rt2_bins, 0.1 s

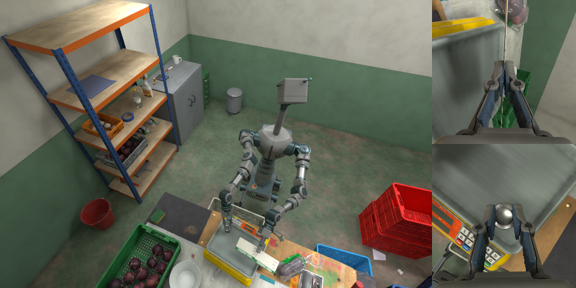R 789 -128 24, 48 28 -83, 50 -86 0, 23. L 864 91 46, 87 -14 -48, 48 -7 88, 0. Base. Camera 1323 -8 1419, -63 -24 -74, -36 93 0

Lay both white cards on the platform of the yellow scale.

0 128 128 128 128 129 128 106 128 128 128 128 128 128 255 128 128 128
